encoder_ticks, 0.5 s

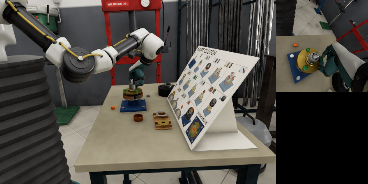R joints 23 35 86 72 -102 -74, 447 -348 940, 0 0 -100, 14 99 0, 2, tips 18 34 106, 18 58 108, 7 45 63, -10 42 56, -22 42 51. Torso joints 443. Base. Camera -140 -889 1185, 70 64 -32, 66 -75 -5
2306,2446,3024,2864,890,1207,2,18,34,106,18,58,108,7,45,63,-10,42,56,-22,42,51,443,0,0,2048

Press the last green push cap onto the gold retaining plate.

2304,2442,3017,2859,893,1200,0,20,50,97,22,41,96,7,44,63,-10,43,56,-22,42,51,443,0,0,2048
